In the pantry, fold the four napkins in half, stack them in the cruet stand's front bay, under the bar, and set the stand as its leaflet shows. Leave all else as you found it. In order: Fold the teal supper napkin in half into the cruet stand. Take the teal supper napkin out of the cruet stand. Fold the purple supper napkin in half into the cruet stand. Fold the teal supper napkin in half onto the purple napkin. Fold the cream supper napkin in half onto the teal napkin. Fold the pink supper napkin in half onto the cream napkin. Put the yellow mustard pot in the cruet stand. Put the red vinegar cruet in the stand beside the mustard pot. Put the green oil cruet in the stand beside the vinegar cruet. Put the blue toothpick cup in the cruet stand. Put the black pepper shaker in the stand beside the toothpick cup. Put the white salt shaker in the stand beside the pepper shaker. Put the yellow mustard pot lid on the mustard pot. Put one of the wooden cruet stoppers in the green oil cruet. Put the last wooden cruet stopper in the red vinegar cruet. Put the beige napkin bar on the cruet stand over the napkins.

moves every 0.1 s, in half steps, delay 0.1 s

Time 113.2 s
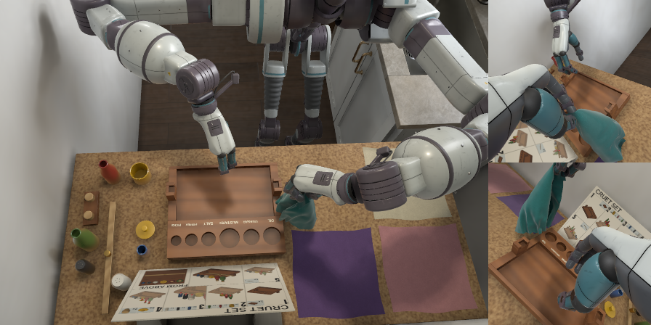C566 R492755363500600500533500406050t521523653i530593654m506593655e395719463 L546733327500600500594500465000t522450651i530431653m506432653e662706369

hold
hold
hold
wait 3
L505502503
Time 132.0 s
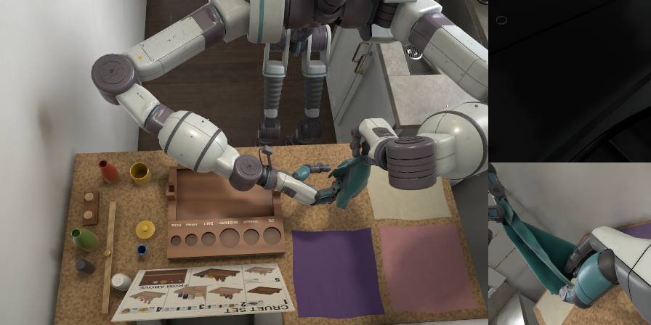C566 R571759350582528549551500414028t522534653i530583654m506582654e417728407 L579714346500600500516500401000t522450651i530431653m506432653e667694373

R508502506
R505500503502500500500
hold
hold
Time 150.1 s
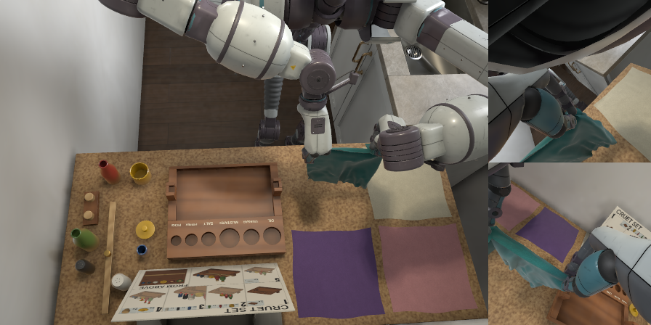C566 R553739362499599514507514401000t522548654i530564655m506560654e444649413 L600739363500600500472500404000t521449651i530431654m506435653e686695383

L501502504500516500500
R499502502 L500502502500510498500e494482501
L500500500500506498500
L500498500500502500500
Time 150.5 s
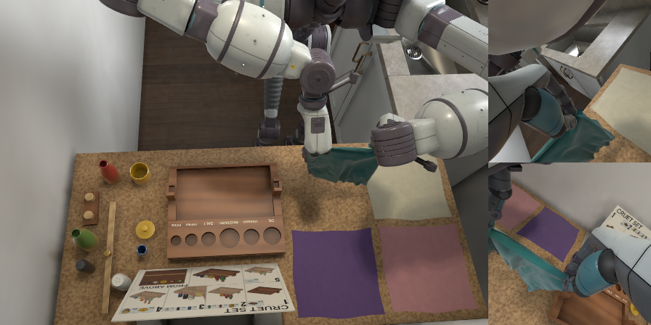C566 R553739362499599515507515401000t522548654i530564655m506560654e443649413 L600739364500600500463500407000t521449652i530431654m506434653e685690384

hold
hold
hold
hold
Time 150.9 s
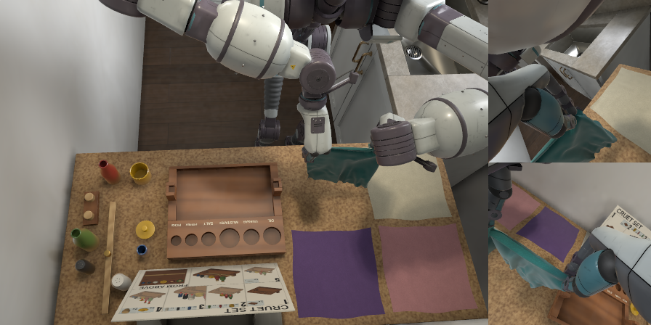C566 R553739362499599515507515401000t522548654i530564655m506560654e443649413 L600739364500600500463500407000t521449652i530431654m506434653e685690384

hold
hold
hold
hold
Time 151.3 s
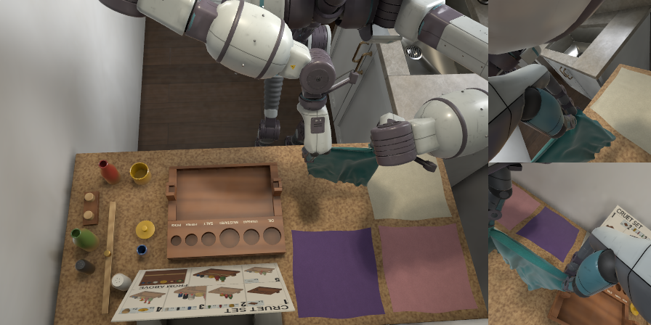C566 R552739362499599515507515401000t522548654i530564655m506560654e443649413 L600739364500600500463500407000t521449652i530431654m506434653e685690384

hold
hold
hold
hold
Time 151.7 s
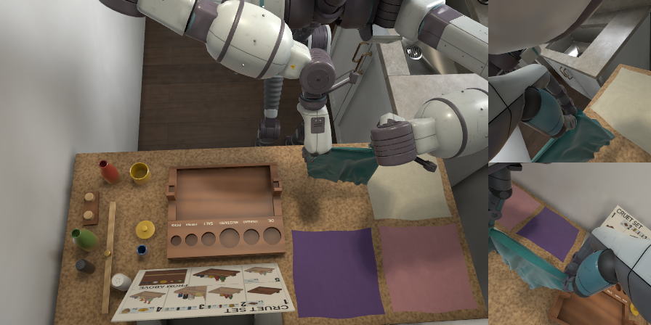C566 R553739362499599515507515401000t522548654i530564655m506560654e443649413 L600739364500600500463500407000t521449652i530431654m506434653e685690384

hold
hold
hold
hold
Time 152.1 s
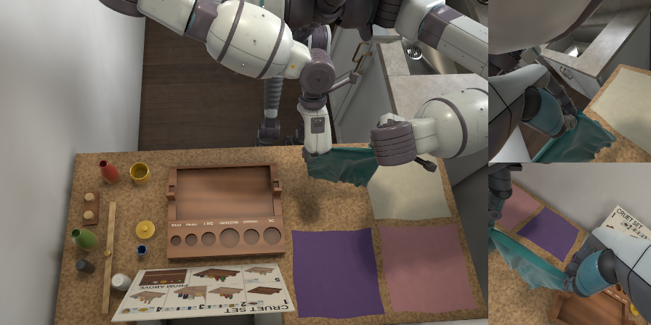C566 R553739362499599515507515401000t522548654i530564655m506560654e443649413 L600739364500600500463500407000t521449652i530431654m506434653e685690384

R499500504502500501500 L501500504e501486506
R500500508504500501500 L500500508e502476510
R500500515506500500500 L498500517e503472512
R499500519510500499500 L498500523e505478511
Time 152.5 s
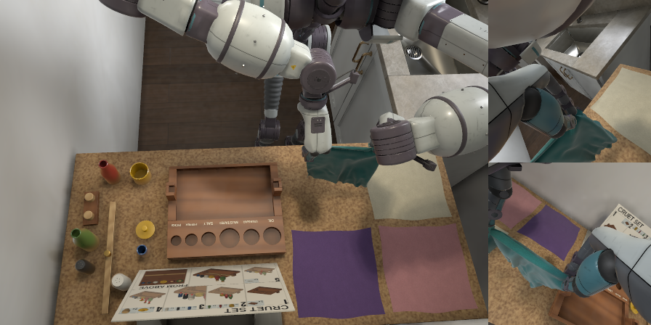C566 R553739364498598517507517402000t522548654i530564655m506560654e443649413 L600739365500600500463500407000t521449652i530431654m506434653e685686385

R497502528513500501500 L497502530500498500500e509484512
R498504532515500502500 L498502533e511490512
R499504535517498502500 L497502538500498500500
R499504535519498501500 L497502538500498500500
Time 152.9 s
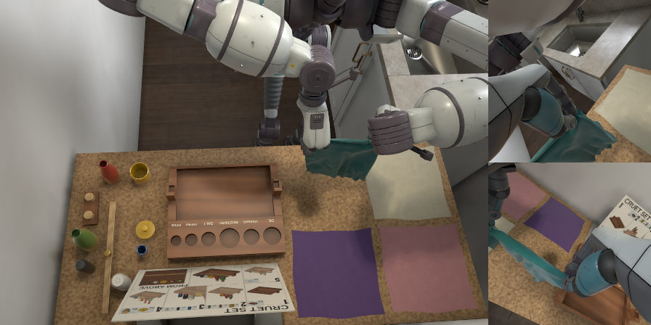C566 R552740371498596527507527404000t522549654i530564655m506560654e443649413 L599740372500600500464500407000t521449652i530431654m506434653e687684388

R497502536519500501500 L497500538500496500500
R497502536517500502500 L495502538
R497502536517500502500 L497502538e511494510
R498502533516500500500 L497502538502498500500e511492510
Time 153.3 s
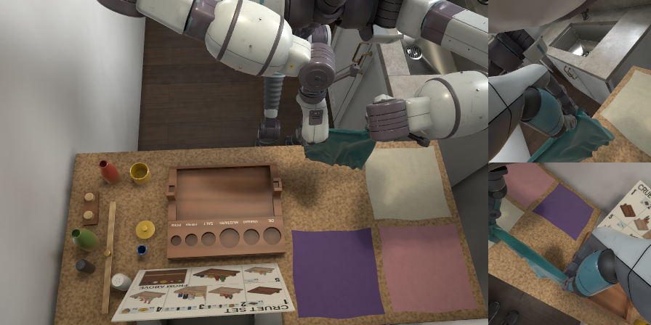C566 R551740379497592539507539408000t522549654i530564655m506560654e442650414 L598740380500600499466499406000t521449652i530431654m506434653e689683389

R499502529516500500500 L498500532e508496506
R498504523513498501500 L498502525e510498506
R498504515509498502500 L498502517500498502500
R499502511506500500500 L499502511
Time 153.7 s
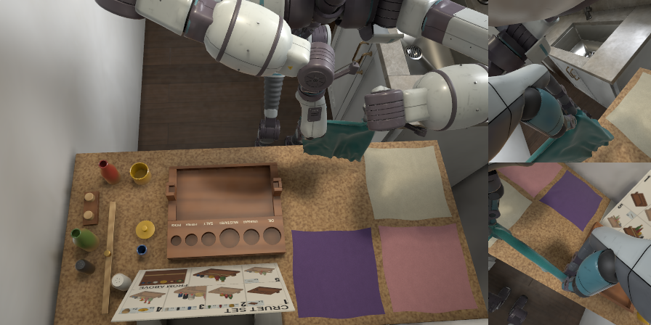C566 R551740384496588547507547412000t522549654i530564655m506560654e442651413 L598740386500600499467499406000t521449651i530431654m506434653e690682390

hold
R500500502
hold
L500500500
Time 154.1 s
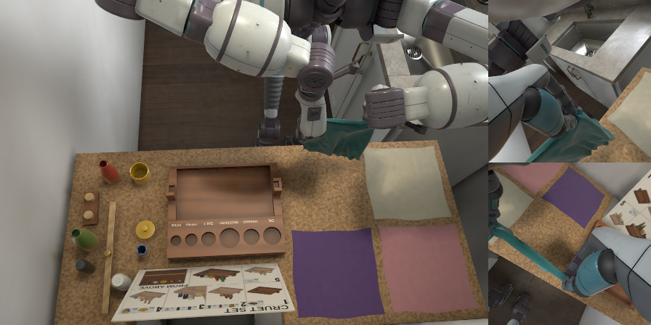C566 R551740385496588548507548413000t522549654i530564655m506560654e442651413 L598740387500600499468499405000t521449651i530431654m506434653e690683391

hold
hold
hold
hold
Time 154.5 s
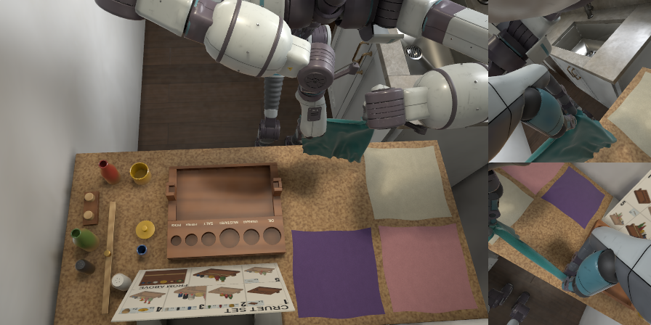C566 R551740385496588548507548413000t522549654i530564655m506560654e442651413 L598740387500600500468500405000t521449651i530431654m506434653e690683391

hold
hold
hold
hold
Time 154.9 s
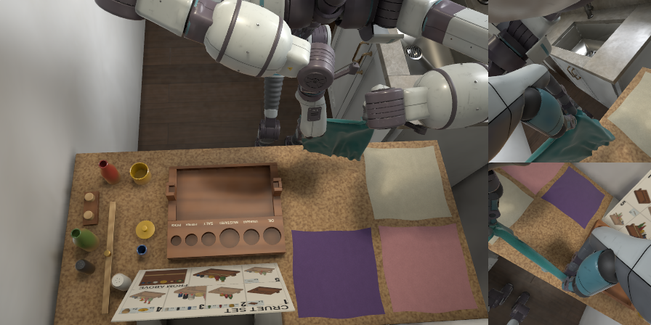C566 R551740385496588548507548413000t522549654i530564655m506560654e442651413 L598740387500600500468500405000t521449651i530431654m506434653e690683391

hold
hold
hold
hold
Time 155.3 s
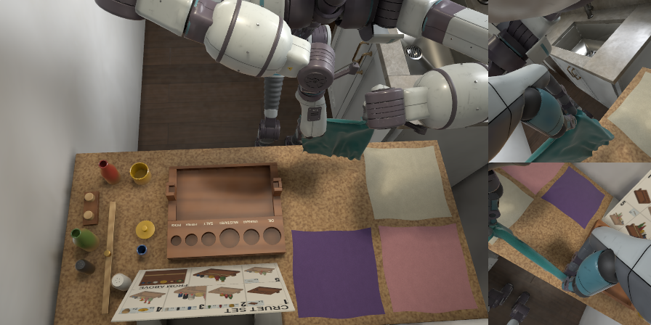C566 R551740385496588548507548413000t522549654i530564655m506560654e442651413 L598740387500600500468500405000t521449651i530431654m506434653e690683391

hold
hold
hold
hold
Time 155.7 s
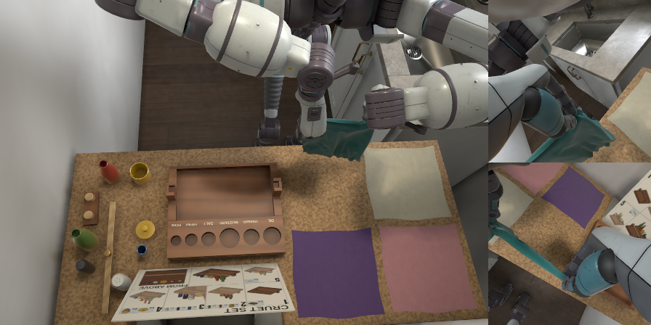C566 R551740385496588548507548413000t522549654i530564655m506560654e442651413 L598740387500600500468500405000t521449651i530431654m506434653e690683391

hold
hold
hold
hold
R500504498 L500504498
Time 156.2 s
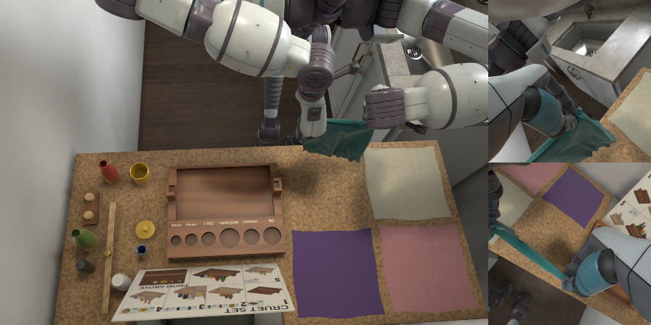C566 R551740385496588548507548413000t522549654i530564655m506560654e442651413 L598740387500600500468500405000t521449651i530431654m506434653e690683391

R499510496 L499510496
R500518494 L500518494
R501524489e502512483 L499524490
R500532485e505518478 L500532484
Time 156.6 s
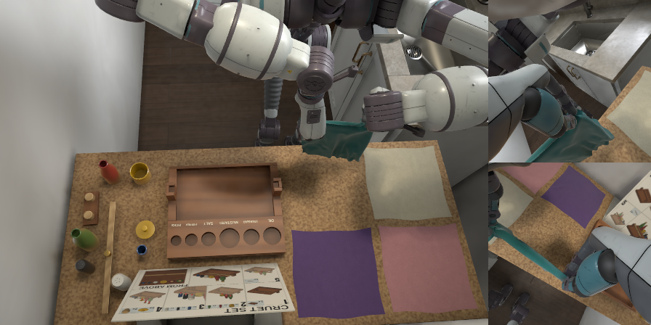C566 R551744384496588548507548413000t522549654i530564655m506560654e442652411 L598744385500600500467500405000t521449651i530431654m506434653e690685389

R501538479 L501538479
R500540475498500500500 L502540475e500520492
R501538473 L501536473e496516491
R501534473496500499500 L501534471e493516489
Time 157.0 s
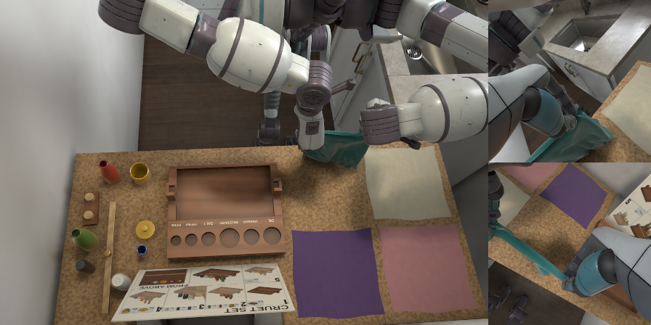C566 R551752379496588548507548413000t522549654i530564655m506560654e444655406 L598752380500600500467500405000t521449651i530431654m506434653e689689387

R501532471494500500500 L500534469e493516489
R500534469492500500500e498528476 L500534467
R500534467492500500500e493544471 L500534469
R500534467494502500500e494536475 L502532467
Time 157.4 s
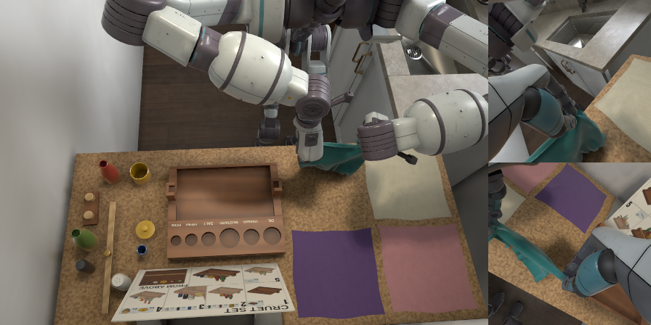C566 R552759372496590544507544410000t522549654i530564655m506560654e444661401 L598759374500600500468500405000t521449651i530431654m506434653e687693385

R500534469496502499500e501524479 L502532467
R500532469494500500500 L502532467
R500532469494500500500 L500534469
R500532469494500500500e499532480 L500532467
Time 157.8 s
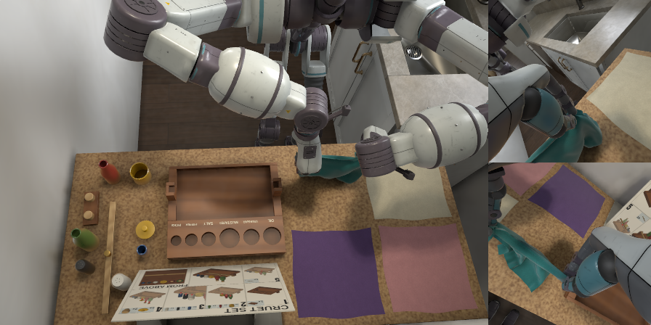C566 R552766365496591541507541409000t522549654i530564655m506560654e445665397 L598766367500600500467500405000t521449651i530431654m506434653e686697382

R500532467494500500500e492548475 L500532467
R499532465493500498500e495544479 L501532465
R499532465493500498500e502526483 L501530465
R500532467494500500500e506518484 L502530467
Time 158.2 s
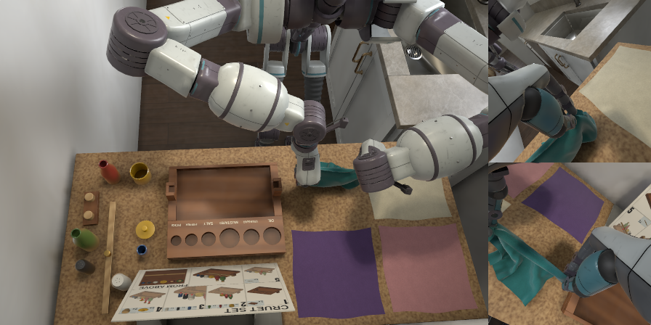C566 R552773358497593537507537407000t522549654i530564655m506560654e445673392 L598773360500600500467500405000t521449651i530431654m506434653e683701380

R502530468492500500500e509514485 L501530465
R502530468e506520484 L501530465
R501530465494500500500e499538482 L501530465
R499530463494500500500e493550481 L499530463
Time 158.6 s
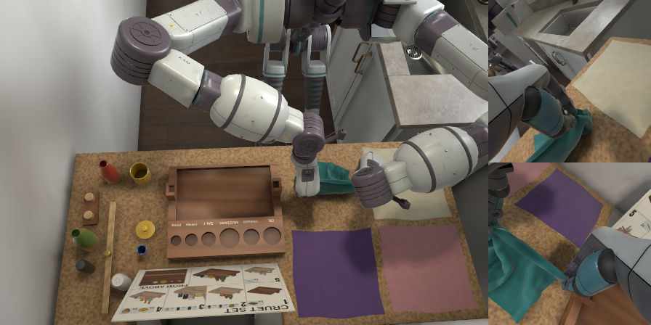C566 R552779351497594533508533406000t522549654i530564655m506560654e446678389 L599779352500600500468500405000t521449651i530431654m506434653e680704378

R497532466494502500500e494540485 L499532465
R499528465494502500500e503522487 L501526463
R502528467494500500500e507520486 L503528464
R503528464 L501528465
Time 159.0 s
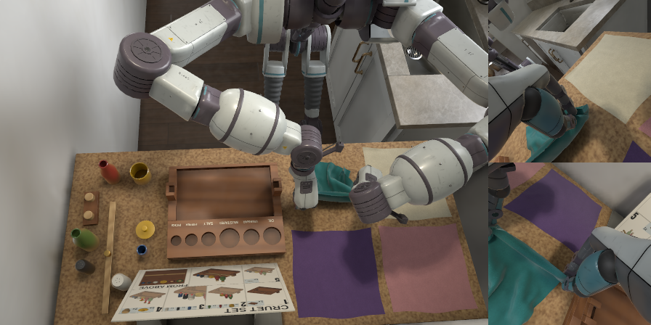C566 R552785343497596529507529405000t522549654i530564655m506560654e447684385 L599785344500600500468500405000t521449651i530431654m506434653e677708375

R501530463496500499500 L501528463
R498528461496500499500 L501528463
R499526465496500499500 L501526463e483512490
R500522469496500499500 L500522469e483510490
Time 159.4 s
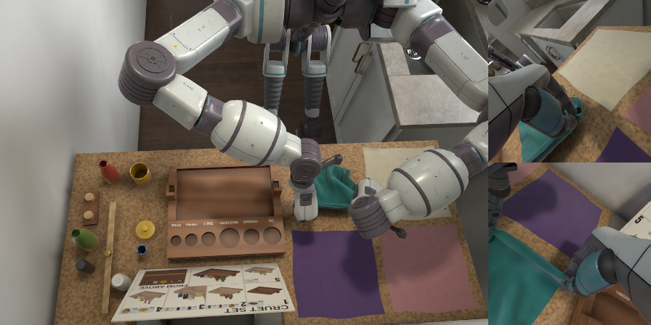C566 R552791335497596527507527404000t522549654i530564655m506560654e449688382 L599791337500600500467500405000t521449651i530431654m506434653e673712373

R502518477496500499500 L502516475e486504493
R502510483 L502510483
R501506489 L501506487
R499506496
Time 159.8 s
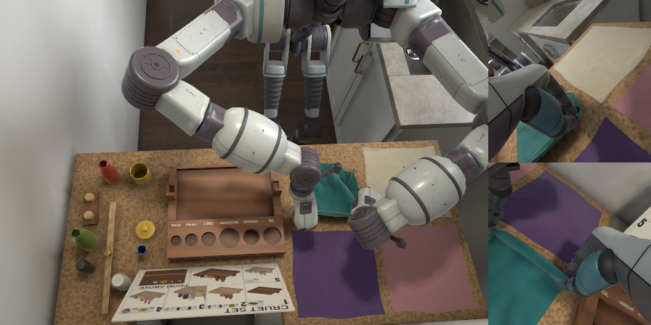C566 R553794331498597525508526404000t522548654i530564655m506560654e450689381 L599794333500600500467500405000t521449651i530431654m506434653e671713372

hold
hold
hold
hold
hold
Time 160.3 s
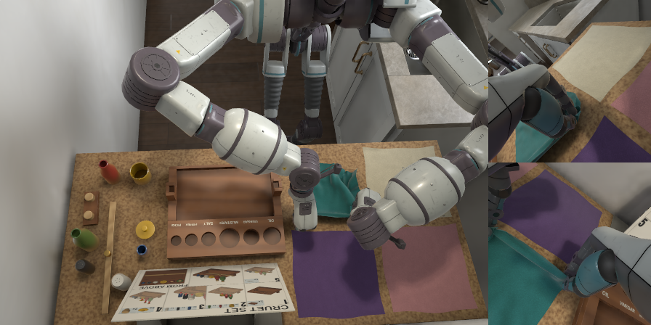C566 R553794331498597525508525404000t522548654i530564655m506560654e450689381 L599794332500600500467500405000t521449651i530431654m506434653e671713372

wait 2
R500506498t501513495i500490496m500498498 L500506498t501498500i500503499m500499500
R500510498t500503498i500501500m500506500 L500510498t500505501i500498500m500494501
R499514496t500491499i500509499m500518501 L499514496t500513501i500491500m500488501
R501512496t500486499i499516499m500516500 L501512496t500515501i500488500m500487501
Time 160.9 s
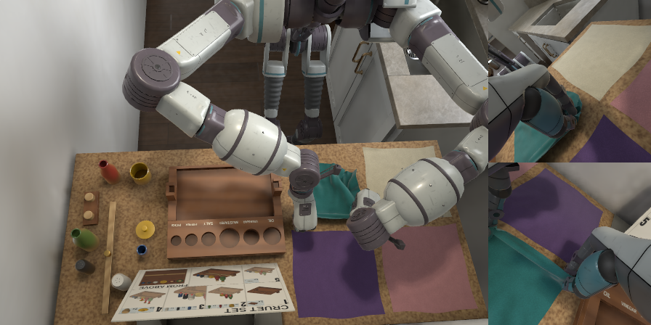C566 R553796331498597525507525404000t521548653i530567655m506567654e451690380 L599796332500600500467500405005t521454652i530429654m506428654e670714371

R501508496t500485500i500517499m500515500 L501508496
R501506496t500492500i500510500m500507500 L501504496
Ri500503500
hold
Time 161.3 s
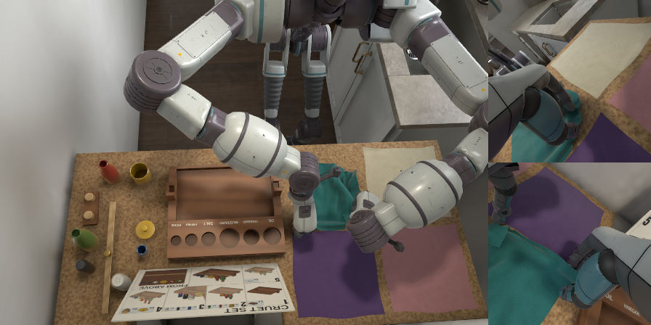C566 R553797330498597525507525404027t522534653i530582654m506581655e451691380 L599797331500600500467500405025t521465653i530419654m506419654e670715371

hold
R500498500t500501500
R500496500 L500496500
R500492500 L500492500
R500482500 L500484500
